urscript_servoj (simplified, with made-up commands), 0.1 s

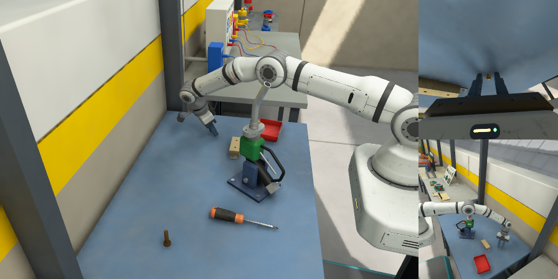R joints 21 78 44 -24 73 -50, 670 -321 17, -34 -29 -90, 63 -77 1, 27. Torso joints 511. Base. Camera 383 816 744, 22 -81 -55, -97 -26 0
servoj([0.3592, 1.3698, 0.7676, -0.4173, 1.2698, -0.8643])
rq_move(193)
set_torso([0.511])
set_base([0.000, 0.000, 0.0000])

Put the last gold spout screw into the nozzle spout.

servoj([0.3734, 1.3314, 0.8293, -0.3822, 1.2094, -0.8793])
set_base([0.000, 0.000, 0.0001])
